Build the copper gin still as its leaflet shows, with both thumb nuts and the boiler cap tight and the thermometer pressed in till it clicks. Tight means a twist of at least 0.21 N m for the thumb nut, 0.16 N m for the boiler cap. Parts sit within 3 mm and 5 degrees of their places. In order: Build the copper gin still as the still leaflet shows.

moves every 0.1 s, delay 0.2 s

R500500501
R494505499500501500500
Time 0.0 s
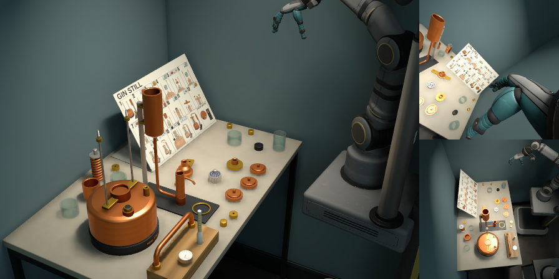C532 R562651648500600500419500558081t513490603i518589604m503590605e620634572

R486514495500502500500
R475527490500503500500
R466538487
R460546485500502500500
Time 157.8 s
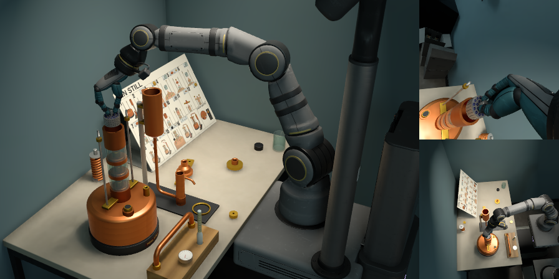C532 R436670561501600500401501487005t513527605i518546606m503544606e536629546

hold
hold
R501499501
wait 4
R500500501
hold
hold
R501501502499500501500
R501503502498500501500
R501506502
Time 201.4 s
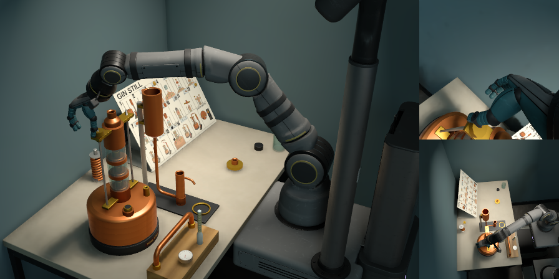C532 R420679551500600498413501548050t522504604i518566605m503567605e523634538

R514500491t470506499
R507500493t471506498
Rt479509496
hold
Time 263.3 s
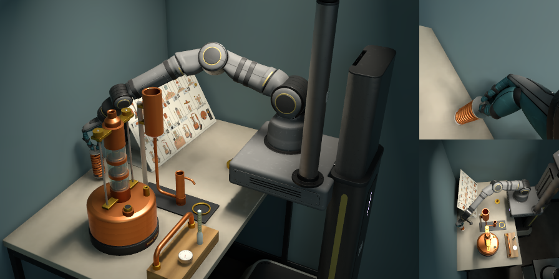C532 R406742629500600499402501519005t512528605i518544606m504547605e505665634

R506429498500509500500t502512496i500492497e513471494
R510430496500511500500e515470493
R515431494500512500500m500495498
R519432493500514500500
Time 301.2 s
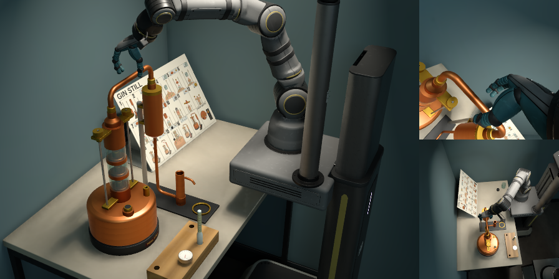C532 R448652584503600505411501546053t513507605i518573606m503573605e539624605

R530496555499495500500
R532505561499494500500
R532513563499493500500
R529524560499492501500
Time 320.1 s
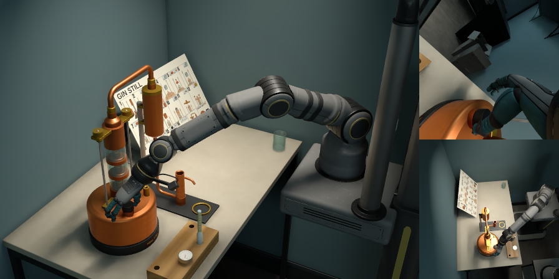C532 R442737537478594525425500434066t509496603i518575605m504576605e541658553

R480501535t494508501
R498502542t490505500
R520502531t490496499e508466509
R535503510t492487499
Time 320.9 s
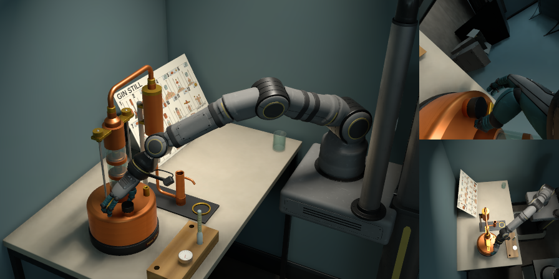C532 R439737544478594525425500434058t508505604i518575605m504576605e539659556

R467500495t504505501
R466500517t500507501
R480501535t494510501
R497502542t489507500
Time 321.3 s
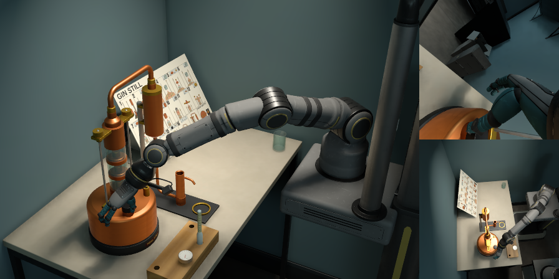C532 R437737533478594525425500434069t518494604i518575605m504576605e538665550

R519502531t487497499
R534503514t487487499
R534503485t494484499
R523500466t499488499
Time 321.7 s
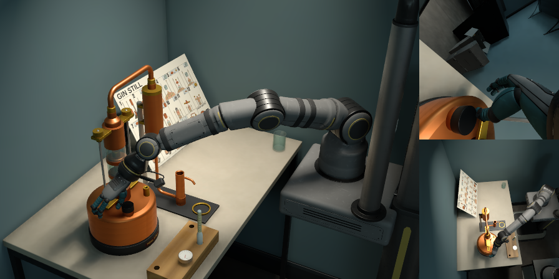C532 R434736543478594525424500435047t512516604i518575605m504576605e536665556

R499500465t502493500
R479499473t506499501
R467499494t507505501
R465499514t503511501
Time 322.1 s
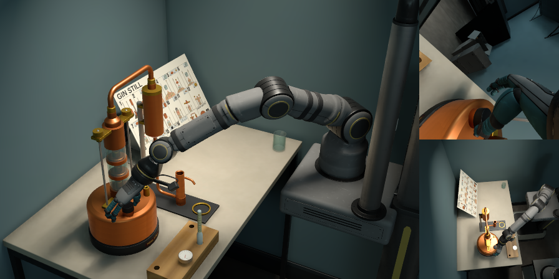C532 R442737537478594525425500434068t505495603i518575605m504576605e540659553

R478499532t495514501
R495500540t488516502e497491517
R514502531t482516503e508468509
R526503519t474512503
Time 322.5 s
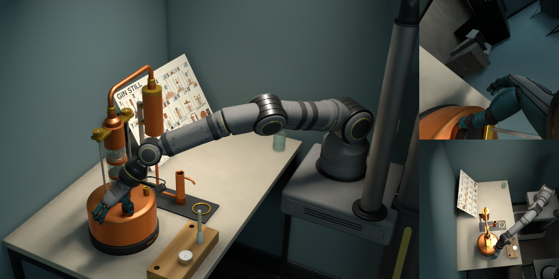C532 R434737536479595525424501435070t534493601i518575605m504576605e536670553

R523504511t470505502
R514503508t470494502
Rt473487501
Rt474484500
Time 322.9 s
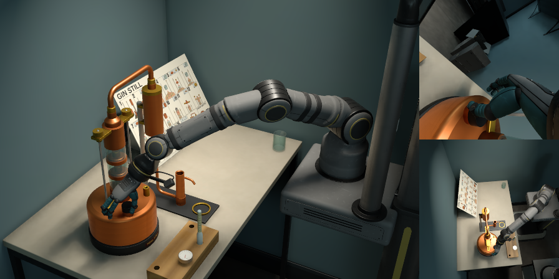C532 R441737541479595524424499435044t531519602i518575605m504576605e540659554

R497499509t472483499
Rt474493495
R500499500499500499500t500502501i500498500m500497500
R501498503495501496500t512511502i500492500m500492500
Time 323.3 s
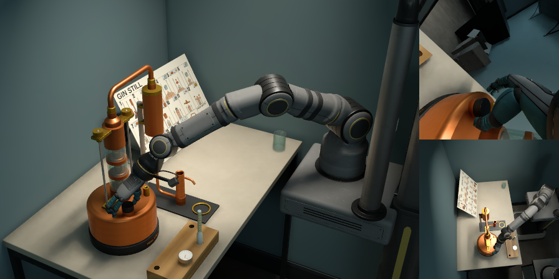C532 R442737543478594525424500435059t505504603i518575605m504576605e540657555

R502497506491502492500t517511503i500488500m500488500
R502497507487503488500t510510501i500488500m500488500
R503497507485504487500t505496501i500488500m500488500
R503498507484504487500t503499500i500491500m500491500
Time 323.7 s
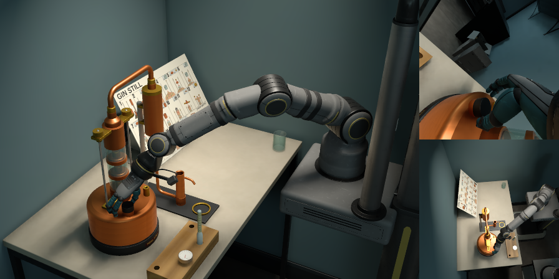C532 R442737543482596521424500435047t507509604i518568606m504569605e539658557

R504498507485504488500t502507500i500497499m500499500
R503498506489503491500t502519498i499494498m500499499
Rt502526495i499488496m500497498
Rt502522494i499486496m500495498
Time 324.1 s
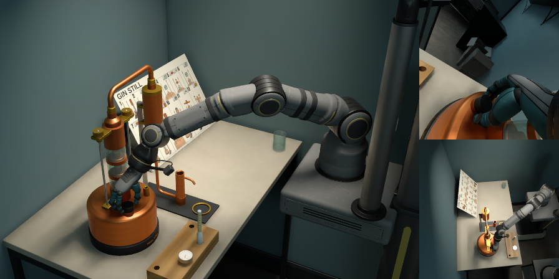C532 R443737545496600505421500438035t512510604i518558606m504557605e537660562

R501498502499501500500t502522494i499482495m500491498
R501498502500508500500i499481495
R502498502500517500500
R503499502500530500500i500481494
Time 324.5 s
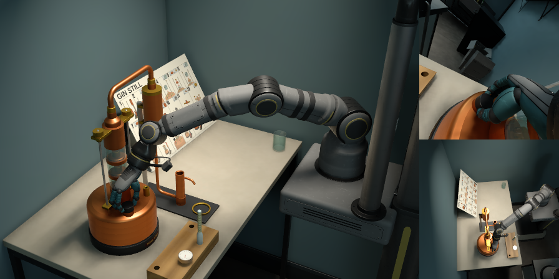C532 R444737545501600499420500440027t513520604i517559605m503558605e536662563

R503500502500541500500t502521493
R503500502500548500500
R503500502500551500500
R502499502501552500500e520530440
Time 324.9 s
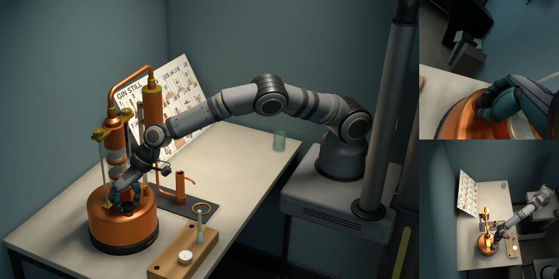C532 R444737545501600499407500464026t512520604i519559606m503558605e539658557

R502498501501549501500
R501497500502536501500
hold
R501498501501508501500
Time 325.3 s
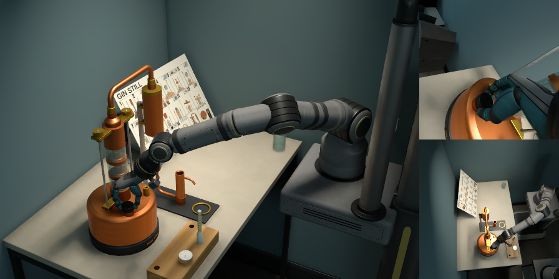C532 R444737545501600498402501520026t513520604i519560606m503558605e544664540

hold
hold
Rt505520494
R501498502500496500500t503511498i498490498m500496499
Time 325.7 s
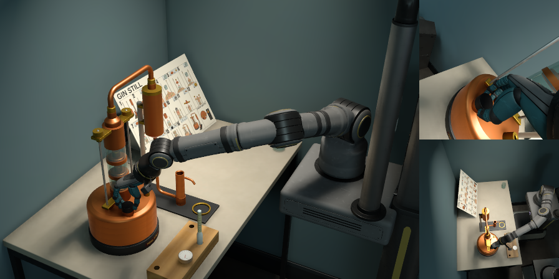C532 R444737545500600499407500537026t511520604i519559606m503558605e546669535

R500498501500488500500t499500500i500499500m500499500
R500499501500475499500t500499500i500501500m500501500
R500500501500459499500t499499500i500501500m500502500
R500500501500446499500t499499500i500502500m500503500e482469556
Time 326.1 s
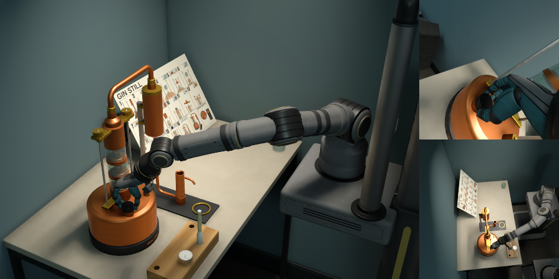C532 R444737545500600499405500530028t511518604i519560606m503558606e546668536

R500498500499439501500t499498500i500502500m500503500
R499495500499447502500t501494500i500506499m500507500
R499494500498466502500i499505499
Ri499503499
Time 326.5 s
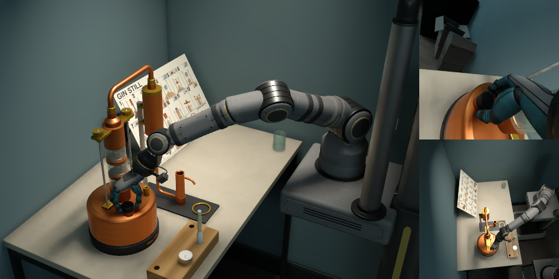C532 R444738545502600500404502472033t511517604i519564606m503562606e541659551

Rt501498500i499500500
R500499501
hold
Rt501504500i500498500m500497499
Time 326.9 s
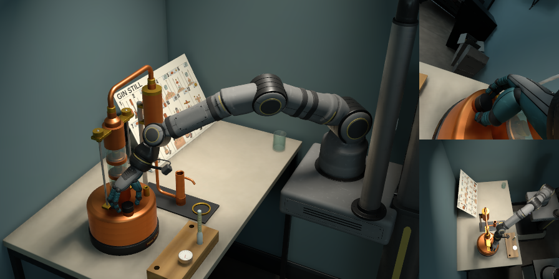C532 R444736545501600499412500453042t512512604i518567605m503567606e538659560

Rt500509500i500492500m500491499
Rt500512500i500488500m500488500
Rt500505500i500493500m500495500
Rt501505499i499498499m501501500
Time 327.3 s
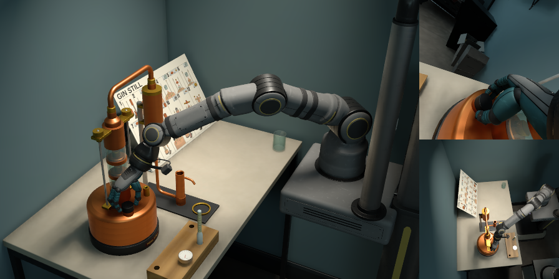C532 R444736545501600499412500453033t513517604i518563605m503562605e538659560

Rt502515496i499492497m501499498
Rt502523493i499487496m501495498
hold
R500498501500501501500t502523493i499484496m500492498
R501498501500508501500
R502499501500518500500m500493498
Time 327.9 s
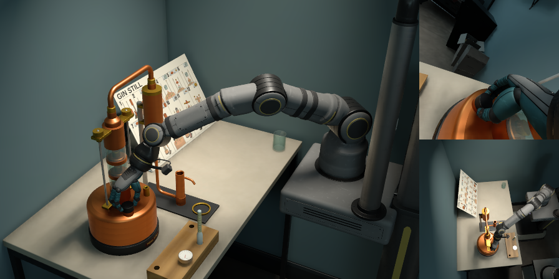C532 R444737545501600499412500453027t513520604i518560605m504559605e538659560

R503500502500534499500
R503500502500548499500
R502500502500558500500
R501499502501559501500
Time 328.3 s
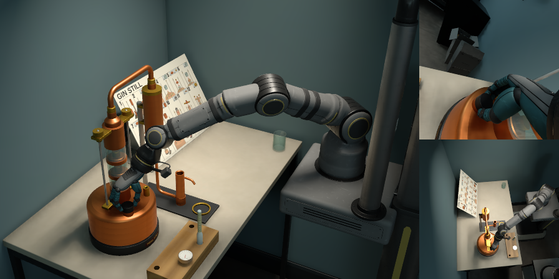C532 R444737545501600499407500463026t511520604i518560605m503559605e540658556

R501498502502544502500t508521493m500491497e513539455
R501498502
R501498502501511501500t512521493
hold
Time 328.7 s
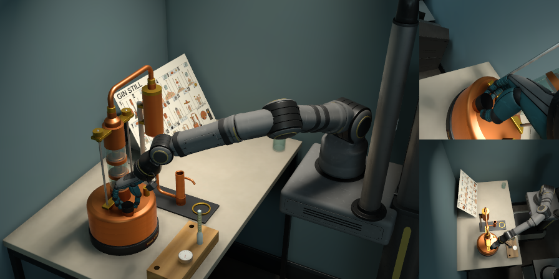C532 R444737545501600498403501523025t506522603i519560605m504560605e545666538

hold
Rt513521493i498483495m500494498
hold
hold
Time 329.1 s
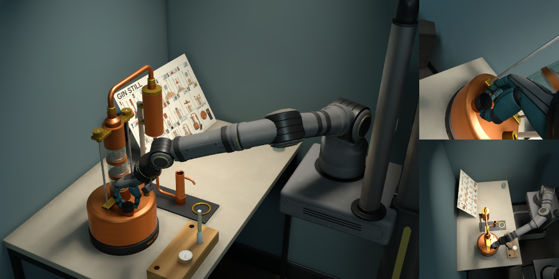C532 R444737545500600499407500537024t507522603i519560605m503558604e546669535

Rt513522492
R501498501
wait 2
R500498500500493500500t510517496i499487497m500496499
R499498500500483500500t504506499i499496499m500498499
R499499501500466499500t500499500i500501500m500501500
R499500501500452499500
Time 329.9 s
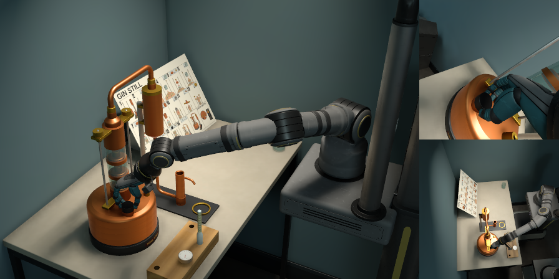C532 R444737545500600499405500533025t509521604i519561605m503558605e546669535

R499499500500442500500t499499500i500502500m500503500e479474562
R499497500499441501500t499498500i500502500m500503500
R499495500499457502500t500493500i500505500m500506500
R499495501498476502500t502492500i500506500m501507500
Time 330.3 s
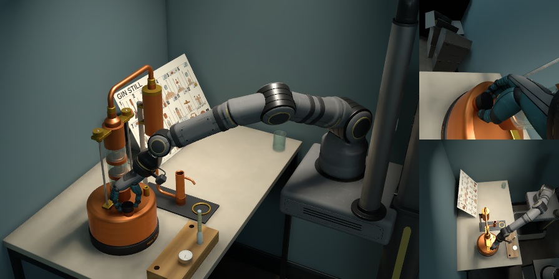C532 R444737546502600500401502489029t509519604i518563605m503560605e541660549

Rt503494500i499503500m501504500
R501499501499497500500i499500500
Rm500500501
Rt501500501
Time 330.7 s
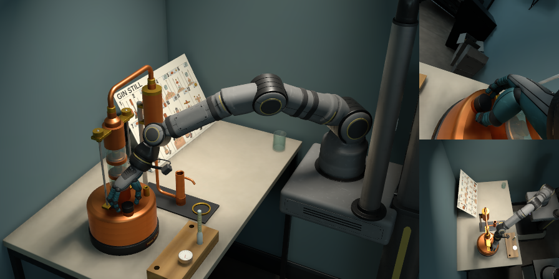C532 R444736545500600499412500453043t511512604i518568605m503566605e538659560

Rt501507501i500495500m500495501
Rt501512500i500489500m500490500
Rt501512500i500488500m500488500
Rt500503499i500497499m500498499
Rt501511497i500494498m500498498
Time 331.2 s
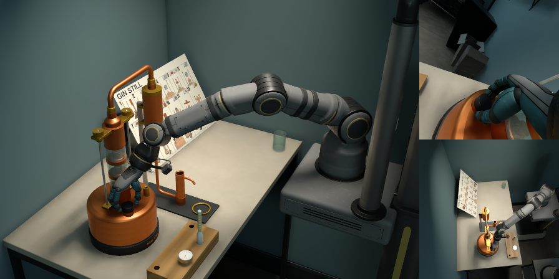C532 R444736545500600499412500453033t512517605i518563605m504562606e538659560

Rt502520493i499488496m500496497
Rt502524492i499485496m500493497
Ri499484496m500492498
R500499501500505500500
R502499501500512500500t503523493
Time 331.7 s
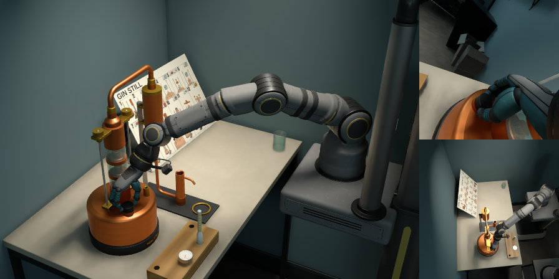C532 R444736545501600499412500453027t512520604i517561605m503559604e538659560

R503500502500526500500
R503501502500542499500
R502501503500554499500
R501500503501561500500t508521493i499483495m501491497
